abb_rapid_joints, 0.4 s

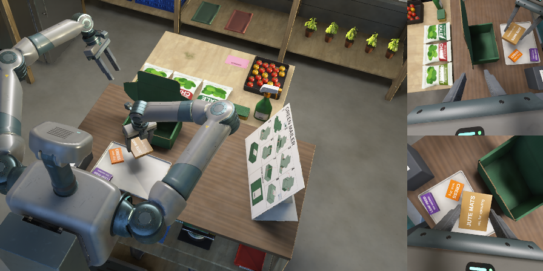R joints 104 18 -112 114 87 -62 47, 531 9 104, 11 13 -98, 75 -66 0, 84. L joints 103 34 -103 60 126 -80 -66, 761 226 246, 0 -44 -90, -100 -2 1, 55. Torso joints 720. Base. Camera -430 -503 1529, 61 15 -78, 32 -95 7
T_ROB_R: MoveAbsJ [103.6,17.8,-112.1,114.0,87.1,-61.5,47.3], vmax, fine, tool0;
T_ROB_R: g_MoveTo 83.7;
T_ROB_L: MoveAbsJ [102.9,33.8,-102.7,59.8,125.9,-79.7,-66.3], vmax, fine, tool0;
T_ROB_L: g_MoveTo 55.1;
Set_torso [719.8];
Set_base [0.0,0.0,0.0];

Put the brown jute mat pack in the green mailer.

T_ROB_R: MoveAbsJ [103.0,8.4,-111.7,89.4,93.4,-66.4,66.7], vmax, fine, tool0;
T_ROB_R: g_MoveTo 81.9;
T_ROB_L: MoveAbsJ [102.8,33.9,-102.7,59.8,125.9,-79.6,-66.3], vmax, fine, tool0;
Set_torso [720.8];
